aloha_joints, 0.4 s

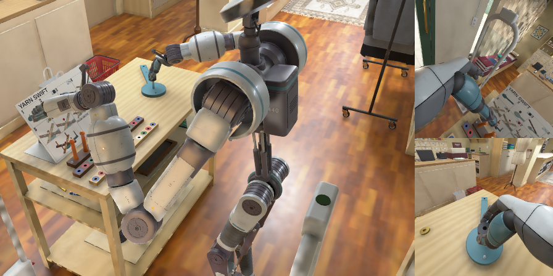R joints 64 63 -73 98 27 -60 119, 767 -436 104, 42 25 -87, 54 -84 2, 34, tips 23 32 153, 30 86 154, 6 87 154. L joints 27 31 6 136 18 -97 95, 619 342 382, 70 -44 -57, -48 -87 10, 119, tips 21 14 152, 30 -130 154, 6 -130 154. Torso joints 562. Base. Camera -439 1159 1182, 38 -70 -61, -88 -48 1
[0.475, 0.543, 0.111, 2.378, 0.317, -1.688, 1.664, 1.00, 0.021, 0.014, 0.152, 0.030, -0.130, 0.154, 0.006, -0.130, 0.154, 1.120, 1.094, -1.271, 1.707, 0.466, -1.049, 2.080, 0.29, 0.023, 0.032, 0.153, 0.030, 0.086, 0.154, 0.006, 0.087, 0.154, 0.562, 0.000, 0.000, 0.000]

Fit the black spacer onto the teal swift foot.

[0.481, 0.544, 0.109, 2.379, 0.317, -1.690, 1.664, 1.00, 0.021, 0.013, 0.152, 0.030, -0.130, 0.154, 0.006, -0.130, 0.154, 1.121, 1.091, -1.271, 1.702, 0.469, -1.047, 2.077, 0.16, 0.025, 0.063, 0.143, 0.029, 0.065, 0.148, 0.007, 0.076, 0.150, 0.561, 0.000, 0.000, 0.000]
